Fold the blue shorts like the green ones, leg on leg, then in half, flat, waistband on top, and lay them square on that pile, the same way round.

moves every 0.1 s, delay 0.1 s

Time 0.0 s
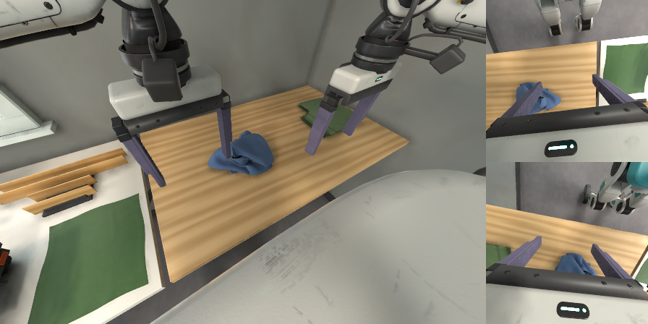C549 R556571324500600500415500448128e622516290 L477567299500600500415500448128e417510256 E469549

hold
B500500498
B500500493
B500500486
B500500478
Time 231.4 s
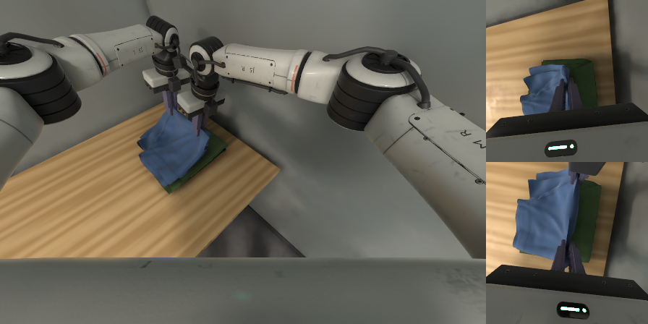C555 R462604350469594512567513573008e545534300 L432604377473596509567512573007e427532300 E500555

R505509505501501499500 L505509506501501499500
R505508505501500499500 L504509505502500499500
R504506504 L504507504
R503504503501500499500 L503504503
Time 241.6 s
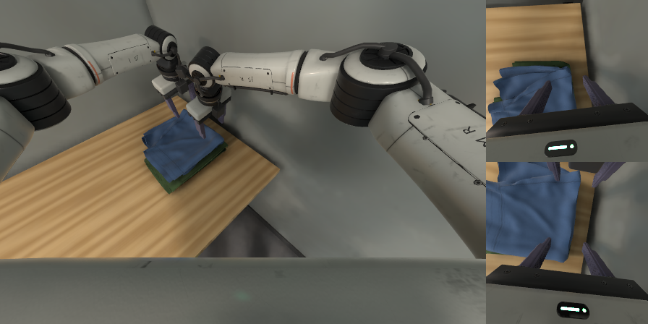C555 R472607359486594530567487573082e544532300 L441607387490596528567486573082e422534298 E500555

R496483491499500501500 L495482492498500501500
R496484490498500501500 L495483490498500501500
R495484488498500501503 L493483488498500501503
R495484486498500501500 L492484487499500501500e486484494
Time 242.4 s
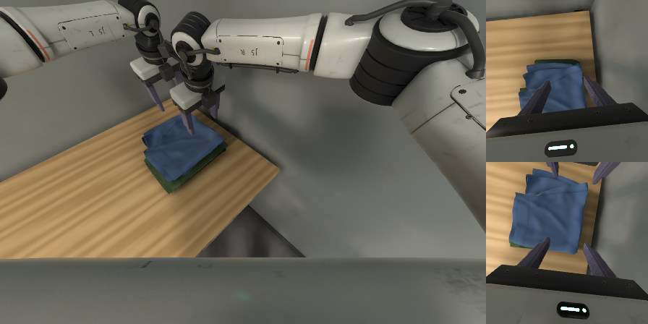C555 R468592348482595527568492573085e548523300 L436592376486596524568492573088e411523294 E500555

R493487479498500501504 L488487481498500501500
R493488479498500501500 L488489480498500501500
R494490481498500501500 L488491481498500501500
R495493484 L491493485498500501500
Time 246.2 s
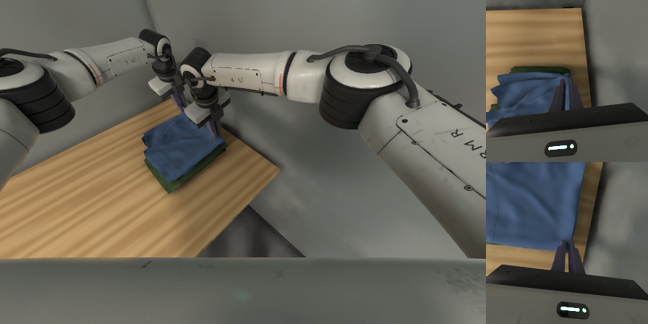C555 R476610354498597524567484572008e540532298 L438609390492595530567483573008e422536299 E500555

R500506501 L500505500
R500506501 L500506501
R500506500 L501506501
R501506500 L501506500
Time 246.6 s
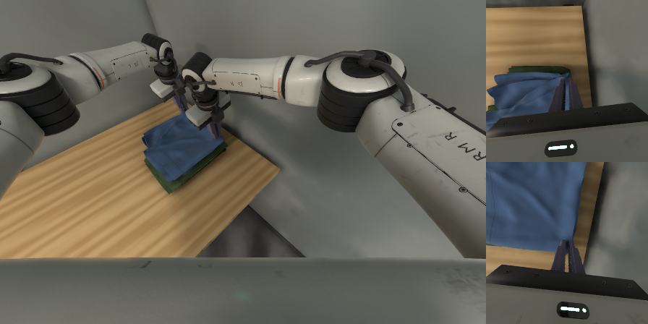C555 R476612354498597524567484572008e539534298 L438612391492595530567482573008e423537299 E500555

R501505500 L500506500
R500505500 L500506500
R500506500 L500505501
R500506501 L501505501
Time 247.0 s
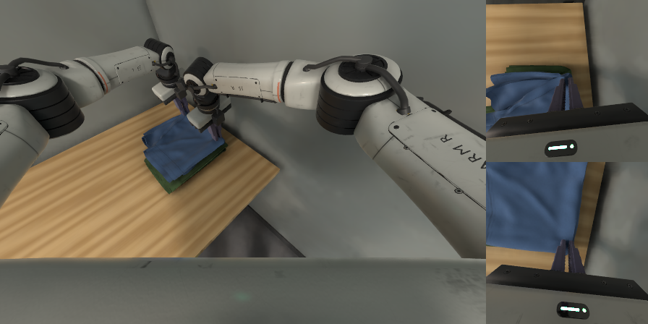C555 R476615354498597524567484572008e539535298 L438614391492595530566483573008e423539299 E500555

R500506501 L501506501500500500497
R500506500 L500506500
R501506501 L500506500
R501506501 L500506500
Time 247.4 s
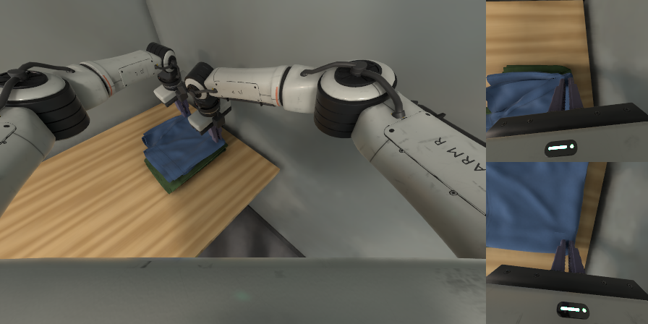C555 R476617354498597524567484572008e539536298 L439617391492595530566483573008e425540299 E500555

R501506501 L501506501
R501506500 L500505501
R500507500 L500505500
R501508500 L501506500500500500508
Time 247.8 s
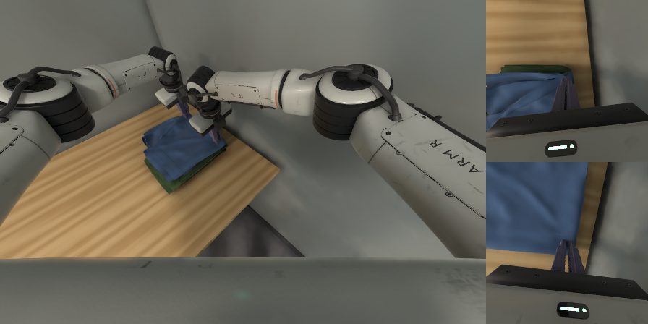C555 R476619355498597524567484572008e539538298 L439619391492595530566483573001e426542299 E500555

R501509500 L501507501
R500500500500500500500 L500500500
hold
L499500500
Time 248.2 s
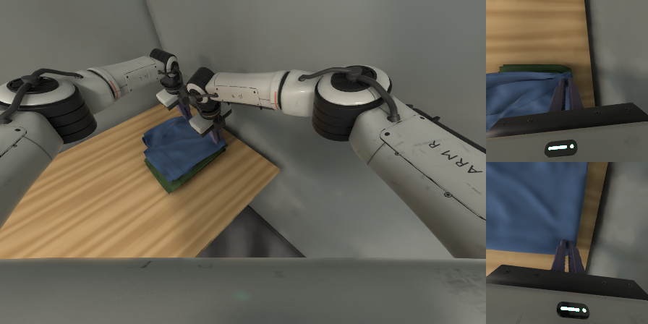C555 R476619355498597524567483572008e539538298 L439620391492595530566482573008e426542299 E500555

R501502500
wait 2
L500501500500500500497
R501501499 L500502500
L500503500
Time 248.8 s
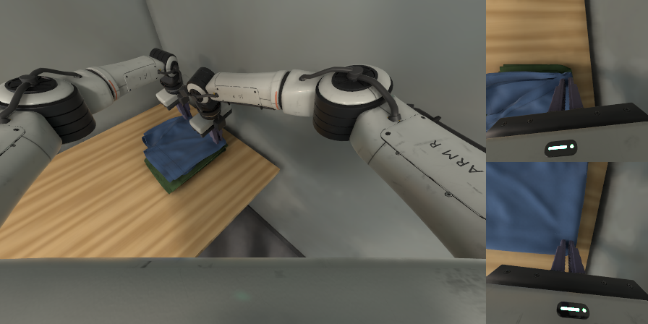C555 R476620355498597524567483572008e539538298 L439620391492595530566482573008e426542299 E500555

L500504500
L500504501500500500508
L500505501
L501506500
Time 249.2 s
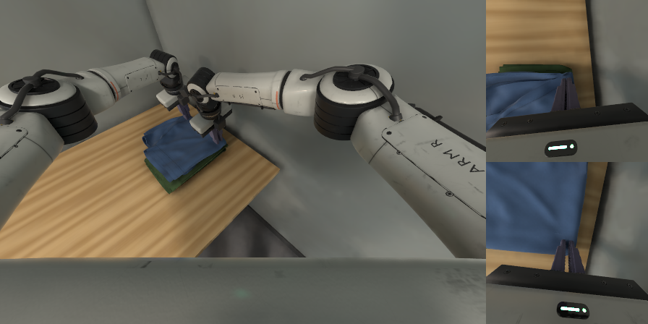C555 R476619355498597524567483572008e539538299 L439621391492595530566483573001e426543299 E500555

L500507500
R500501501 L500501501
L499501499
hold
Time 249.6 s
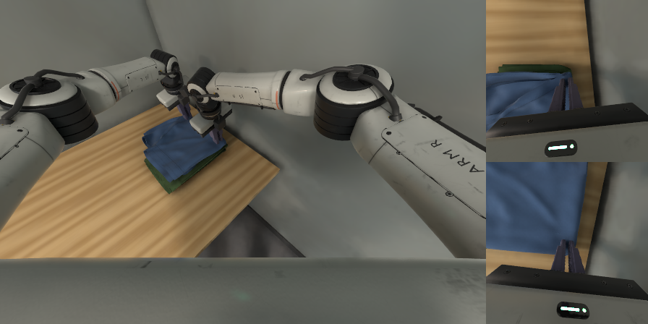C555 R476619355498597524567483572008e539538298 L439620391492595530567482573008e427543299 E500555

hold
hold
hold
R500496500 L499498499
R500491499 L499493499
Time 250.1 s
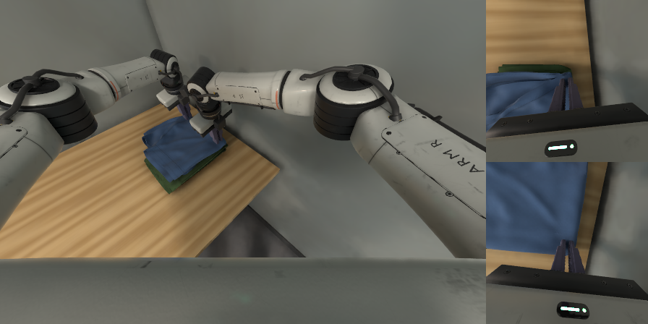C555 R476619355498597524567483572008e539538298 L439620391492595530566482573008e426543299 E500555

R500486499 L499487499500500500497
R500482499500500499503 L499481499
R499480498 L499479498499501500500
R498480497500500500512 L500480497499501500512
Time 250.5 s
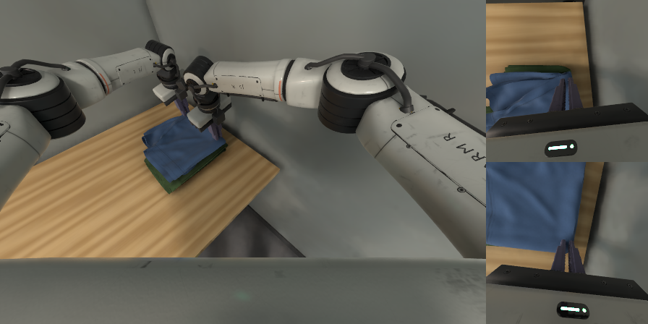C555 R476613354499597524567483572008e540534299 L438614391492595530567483573001e424539299 E500555

R499481496 L499480495499500500500
R498481495500500500510 L498481494499500501528
R496482493499500500500 L497481492498500501500
R495482492499500501510 L495482490498500501521
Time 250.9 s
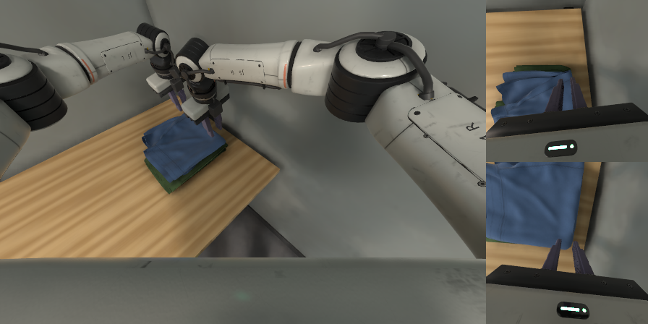C555 R476604352499597524567483572029e541529299 L438605388491595529567484572027e420534298 E500555

R494483490 L494483489499500501500
R494484489500500500509 L494484487499500501510
R492485487499500500500 L494484485498500501500
R491485486499500500510 L493484484498500501509
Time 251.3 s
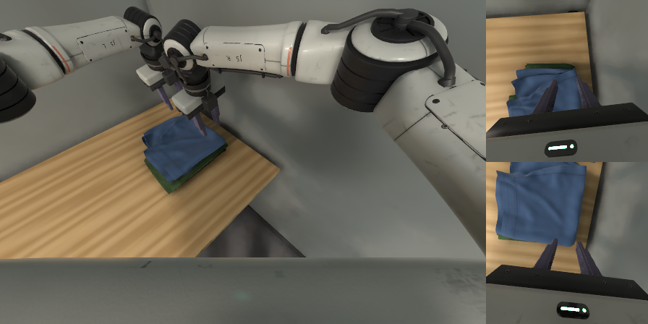C555 R473596348498597524567484572048e541525298 L436598383490596527567487573048e414529296 E500555

R490486486 L492485482498500501500
R490487485499500501508 L491486481498500501508
R490488484 L491488481498500501500
R491490485499500500504 L492489482499500501504
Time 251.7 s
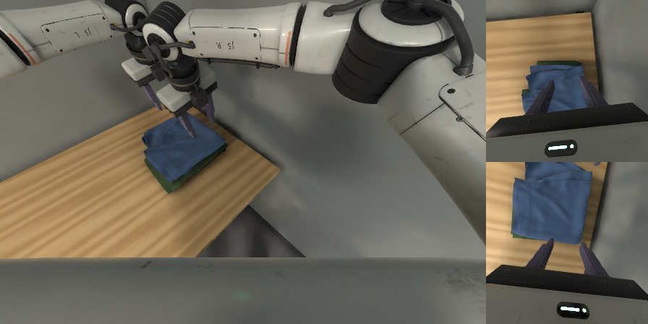C555 R469590341497597522567486573066e540521297 L432591375488596525568489573065e407524292 E500555

R492493487 L493492484499500501500
R493495490 L494494488
hold
R499499499 L500499499499500500500
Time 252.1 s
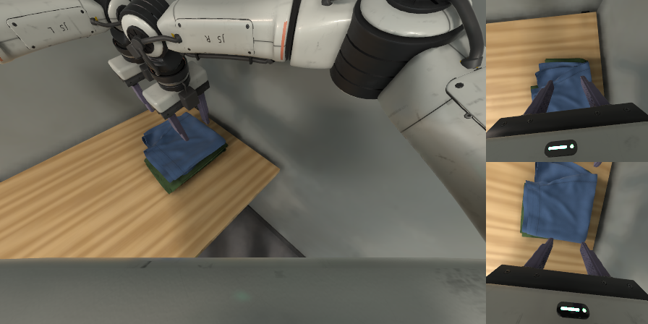C555 R465587336497598522567486573070e538518296 L429588369487596524568491573069e400522288 E500555

R500500500
hold
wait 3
R500501501
hold
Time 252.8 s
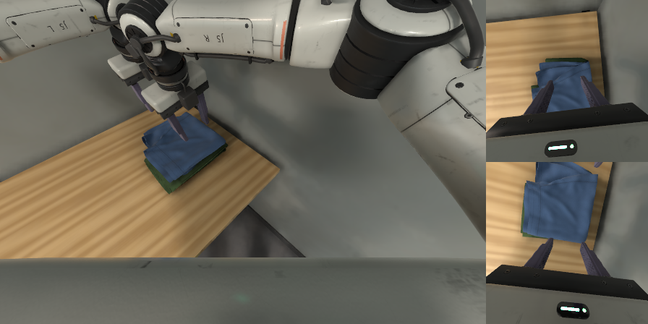C555 R465587336497598522567486573070e538518296 L429588369487596524568491573069e400522288 E500555

hold
hold
L496503500499500500496
L492505500499500500487
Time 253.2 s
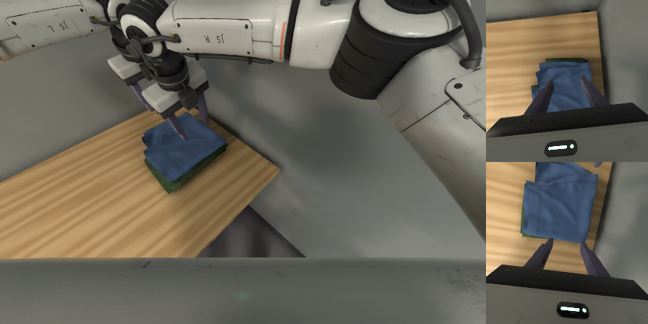C555 R465587336497598522567486573070e538518296 L429588369487596523568491573069e400522288 E500555

L488508501498499501500
L485511501497500501477
L485513500497500501500
L485514500497500501490
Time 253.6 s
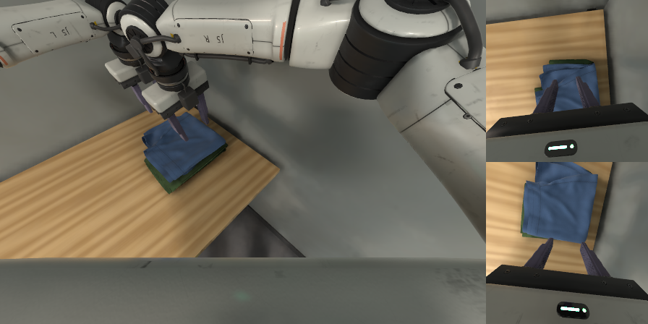C555 R465587336497598522567486573070e538518296 L424592369486597520568495573046e400523288 E500555

L486515501497500501500
L487516501497500501493
L489516500498500501500
L490517500498500501500
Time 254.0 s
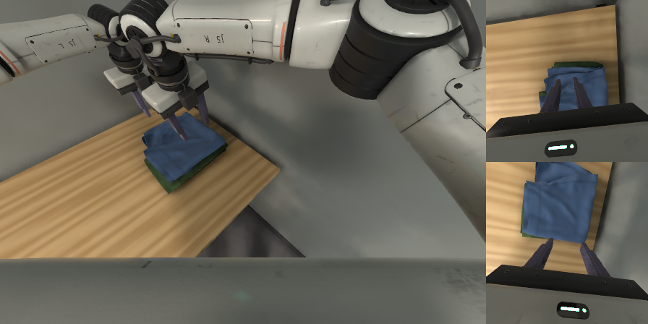C555 R465587336497598522567486573070e538518296 L417598369485598515568499574030e401527289 E500555

L491518500
L493518500
L493518500
L494516500
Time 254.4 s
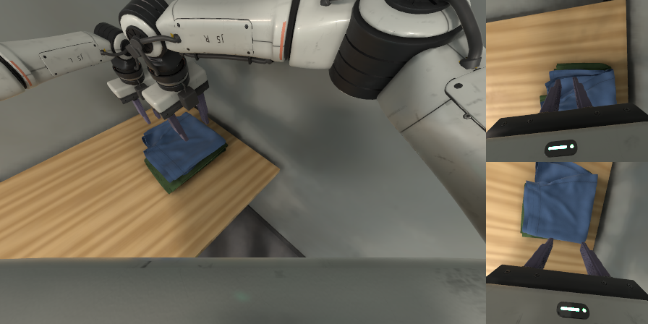C555 R465587336497598522567486573070e538518296 L414607369484598514568501574030e401530289 E500555

L497514500
L498510500
L499505500
hold
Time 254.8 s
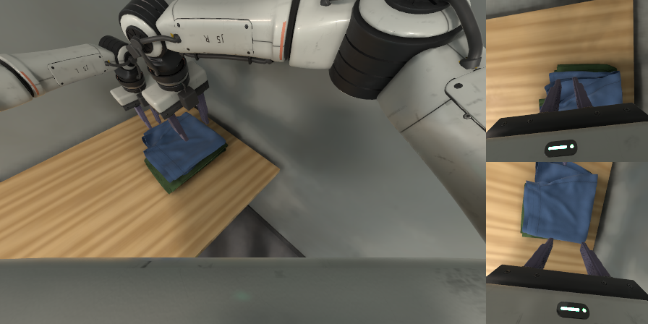C555 R465587336497598522567486573070e538518296 L412612369484598514568501574030e400533289 E500555

hold
L500501500
L500503500
L500505500
L500505500
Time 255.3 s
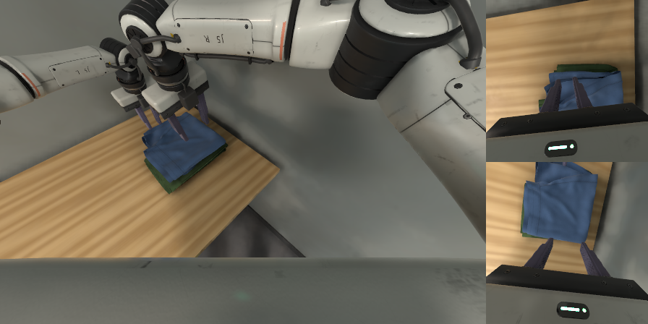C555 R465587336497598522567486573070e538518296 L412613369484598514568501574030e400534289 E500555

L500505500
L500505501
L500506501
L500506500
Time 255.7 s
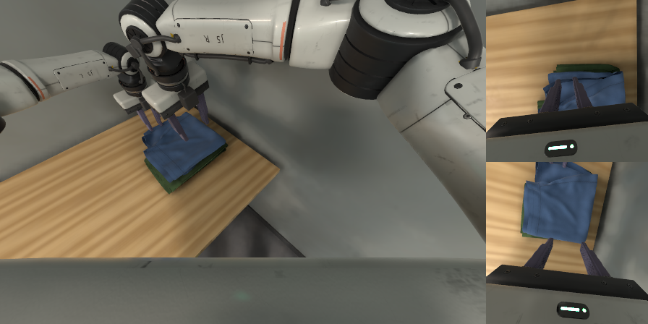C555 R465587336497598522567486573070e538518296 L412615369484598514568501574030e401535290 E500555

L500506500
L499505500
L499505500
L500506500
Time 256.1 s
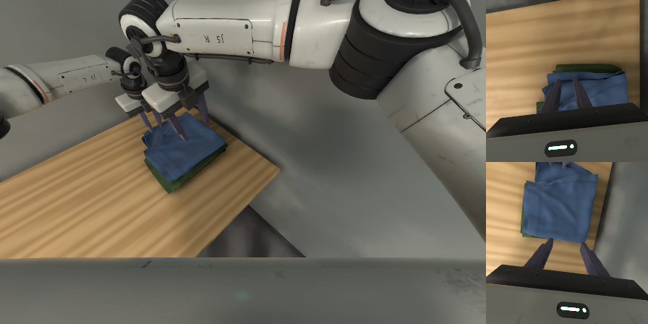C555 R465587336497598522567486573070e538518296 L412618369484598514568501574030e401536290 E500555

L500506501
L500505501
L500505500
L500506500
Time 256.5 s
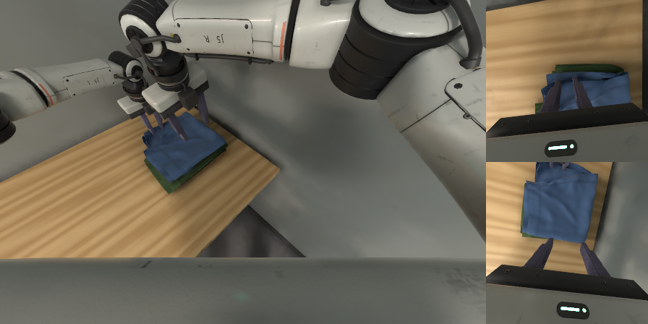C555 R465587336497598522567486573070e538518296 L412620370484598514568501574030e402537290 E500555

L499506500
L499506500
L499506500
L499507500
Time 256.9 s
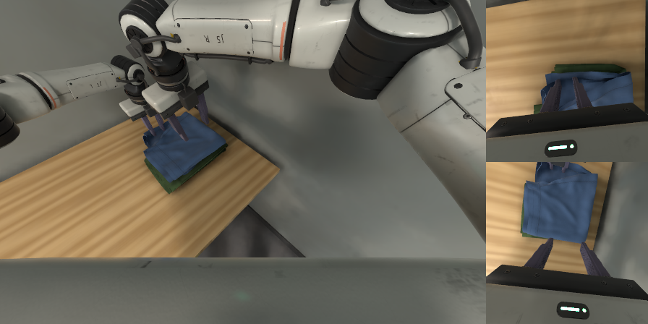C555 R465587336497598522567486573070e538518296 L412622370484598514568500574029e402539290 E500555

L499509501
L499501500
hold
hold
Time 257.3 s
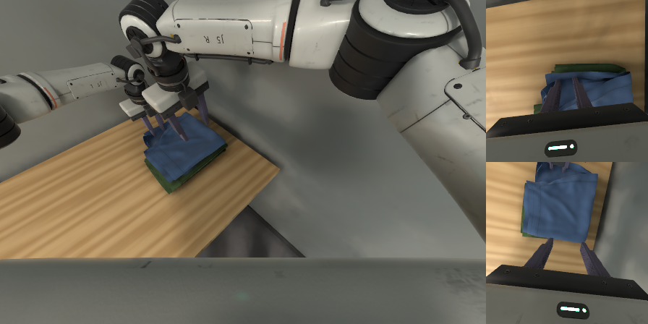C555 R465587336497598522567486573070e538518296 L412622370484598514568500574029e402539290 E500555

hold
hold
hold
L499500500
L500498499
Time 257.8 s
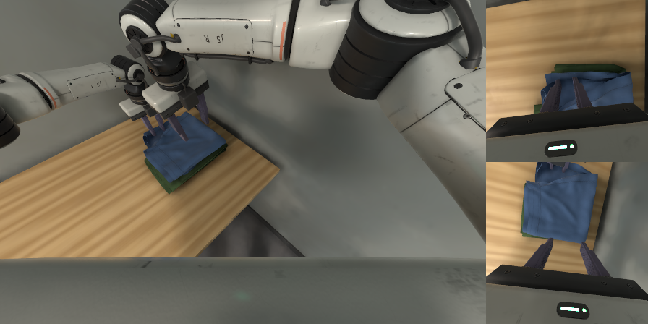C555 R465587336497598522567486573070e538518296 L412622370484598514568500574029e402539290 E500555

L500496498
L500495498
L500495497
L500496497
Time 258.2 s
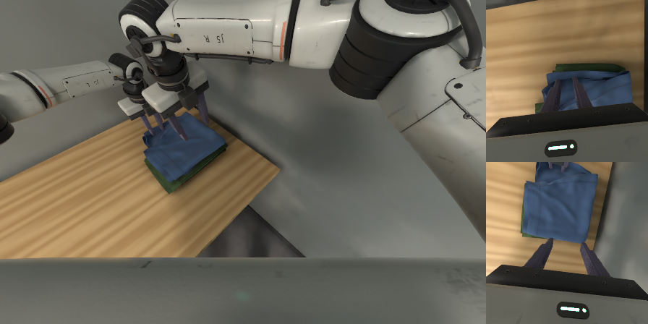C555 R465587336497598522567486573070e538518296 L412620369484598514568501574030e401538290 E500555

L500496496500500499500
L500497495
L499498495
L498500495
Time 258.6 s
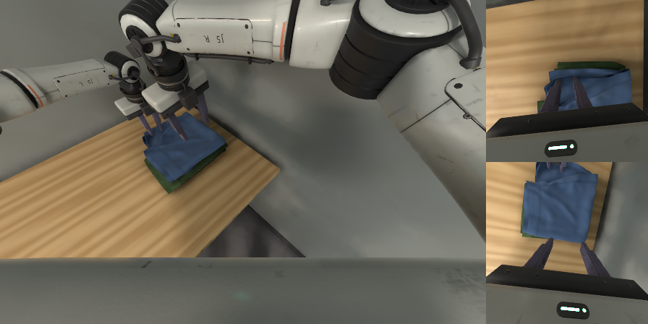C555 R465587336497598522567486573070e538518296 L412619367485598514568500574030e399537288 E500555

L497500495
L498501495
L498501495
L498501495
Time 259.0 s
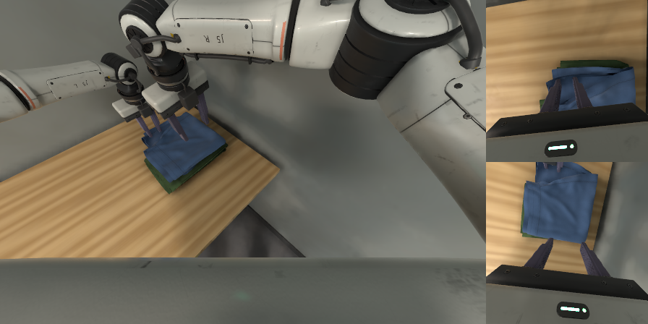C555 R465587336497598522567486573070e538518296 L411619365485598514568500574030e396536287 E500555

L497501496
L497501495
L497501495
L497501495
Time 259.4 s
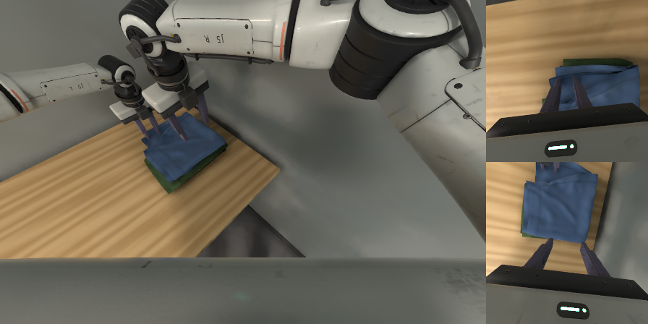C555 R465587336497598522567486573070e538518296 L410620362485598514568500574030e394536285 E500555

L498501495
L498502496
L497502496
L497502495
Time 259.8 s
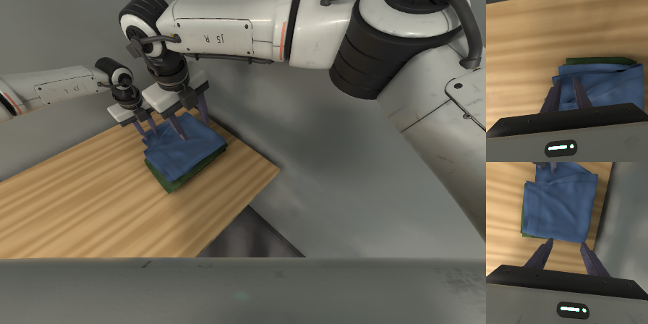C555 R465587336497598522567486573070e538518296 L409620360485598514568500574030e392536283 E500555

L497502495
L498503496
L498503497
L498502497
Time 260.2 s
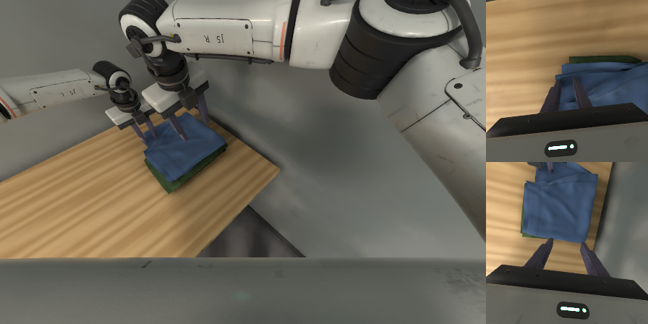C555 R465587336497598522567486573070e538518296 L408621359485598514568500573030e390536282 E500555

hold
hold
hold
L500495500
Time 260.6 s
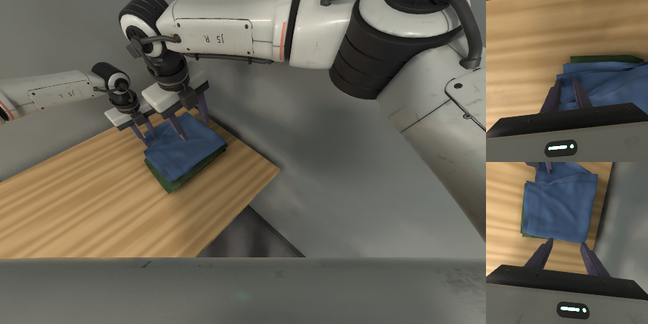C555 R465587336497598522567486573070e538518296 L407622358485598514568500574030e390536281 E500555

L500490500
L500485499
L501483498
L501483497
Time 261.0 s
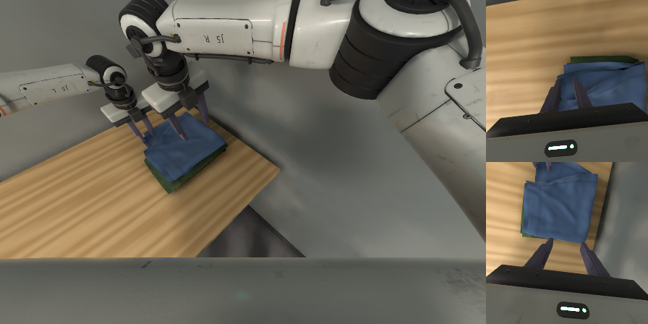C555 R465587336497598522567486573070e538518296 L407617358485598514568500574030e389535281 E500555

L501485496500500500497
L503489493
L506492491
L509494488500500500495
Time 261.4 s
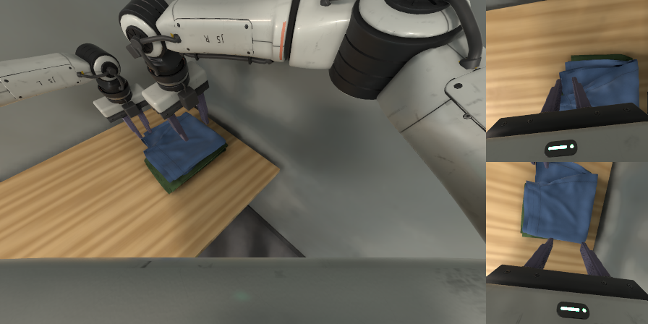C555 R465587336497598522567486573070e538518296 L408611355485598514568500573027e387532279 E500555

L512495485500500500493
L513498485
L512501486
L510505487
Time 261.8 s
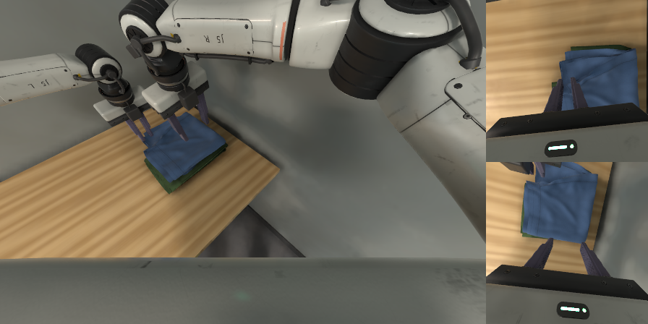C555 R465587336497598522567486573070e538518296 L414609349485598515568499573020e385531277 E500555

L509507489
L508508491
L506507494
hold
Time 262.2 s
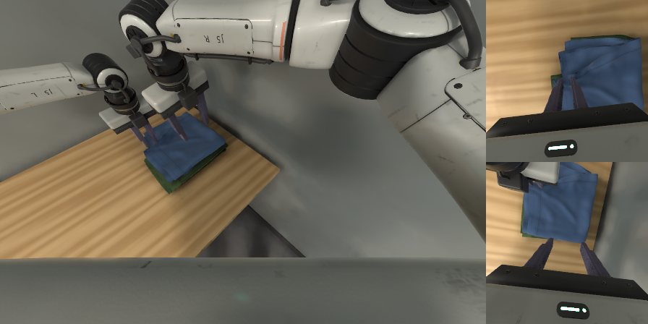C555 R465587336497598522567486573070e538518296 L417612345485598515568500574020e384532276 E500555

L501501499
hold
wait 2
L499503500
L499505500e501498501
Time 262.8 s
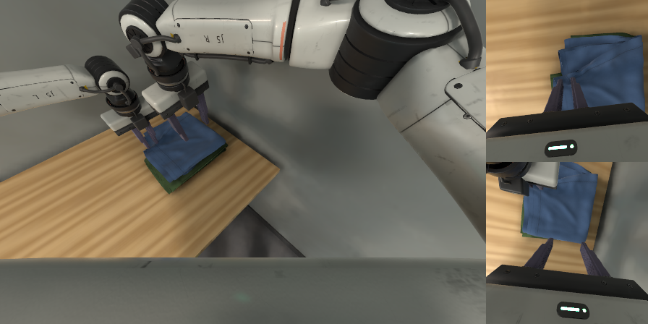C555 R465587336497598522567486573070e538518296 L418613344485598514568500573020e384532276 E500555

L500506500
L500505501
L500506501
L500506500
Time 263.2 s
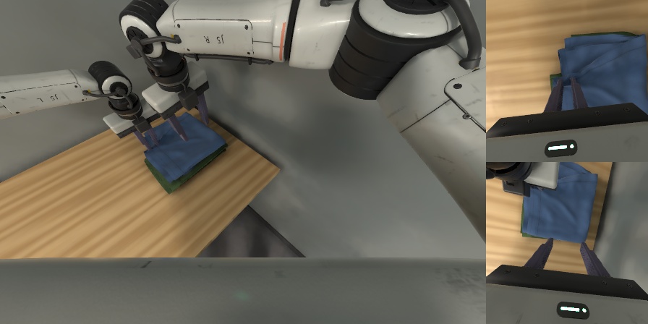C555 R465588336497598522567486573070e538518296 L418615344485598514568500574020e384532276 E500555

L500506500
L500505500
L500505500
L499506500
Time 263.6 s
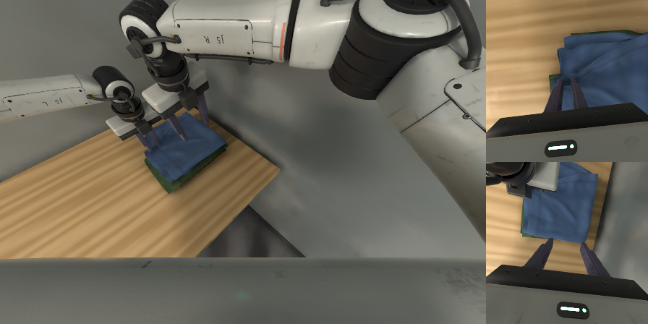C555 R465588336497598522567486573070e538519296 L418618344485598514568500573020e384533276 E500555

L499506500
L500506501
L500506501
L500506500
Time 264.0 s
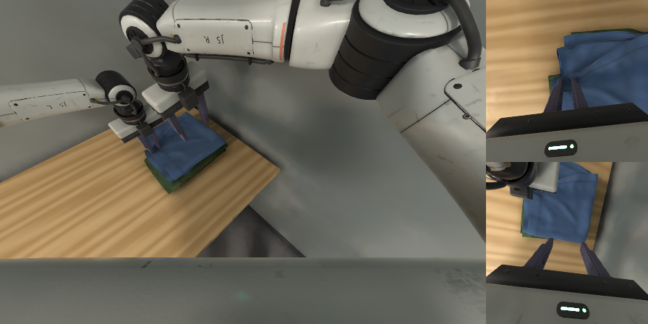C555 R465588336497598522567486573070e538519296 L418620345485598514568500573020e385534277 E500555

L500506500
L500506500
L500500500
hold
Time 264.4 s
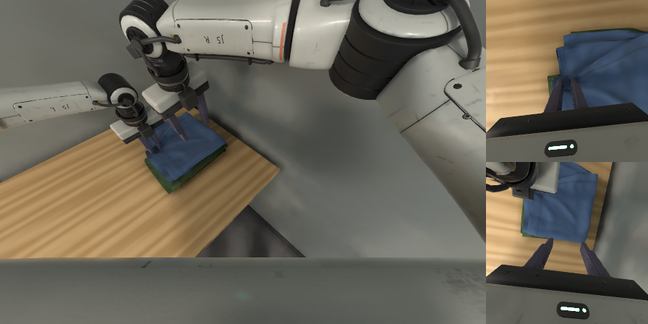C555 R465588336497598522567486573070e538519296 L417621345485598515568499573019e385535277 E500555

hold
hold
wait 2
R500499500500500500503 L500497499
R500497499500500500506 L500491499500500500503
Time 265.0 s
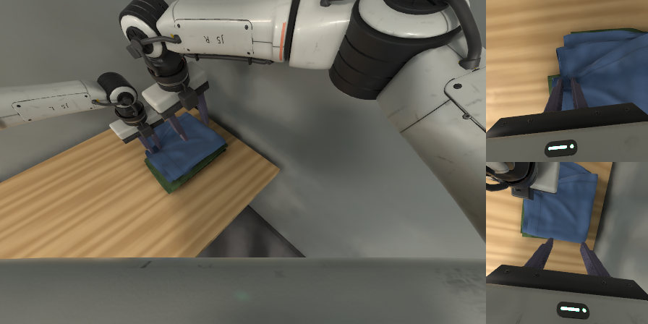C555 R465588336497598522567486573070e538519296 L418621345485598514568500573019e385535277 E500555

R500496498499500501500 L500485500
R499495497499500501505 L501481500499500501506
R499494497 L501479499
R500494496500500501508 L501477499500500500516
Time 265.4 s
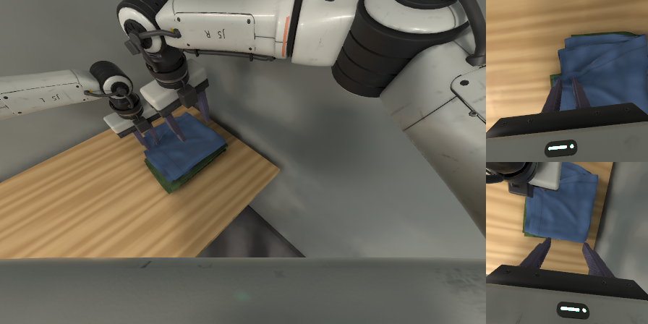C555 R465586335496598521567487573081e538518296 L418614344484598514568501573026e384533276 E500555

R500494496499500502500 L500476498
R500494497499500502507 L500477498500500500516
R499495497 L500478497
R499495497500500502507 L499477496500500500516
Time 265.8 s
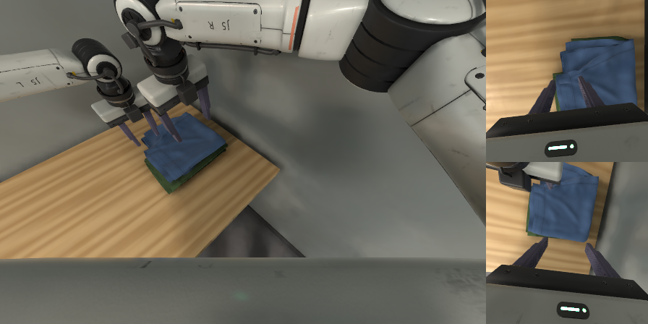C555 R465583334494598520567489573096e540516296 L418604343484598514568500573058e383529275 E500555

R500495496 L498477495
R500495497500500502508 L499477494499500500517
R499495497 L498477494
R500494497499500502507 L497478493500500500516
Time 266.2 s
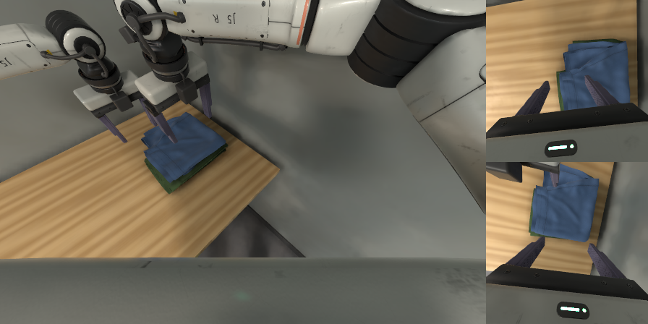C555 R465581332491598520568491573111e542515297 L417593341484598514568500573091e382526273 E500555

R500495496 L497478492e496488492
R500495497500500502507 L497478491500500500514e497488493
R500495497 L497480491e497493494
R500496497499500501503 L496482492499499500507
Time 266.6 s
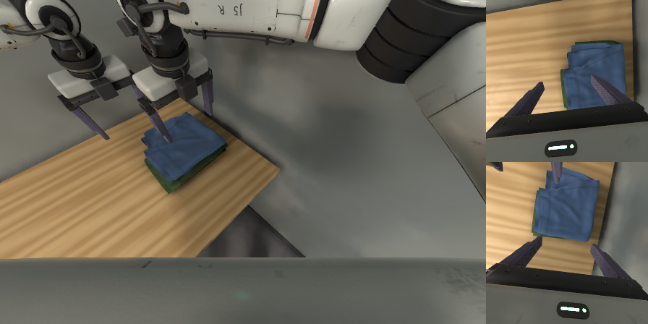C555 R465578331488597520568493573125e544514297 L416583337485598515568500573121e380521269 E500555

R500498498499500501500 L497485493
R500498499 L498489495
L499494497
hold
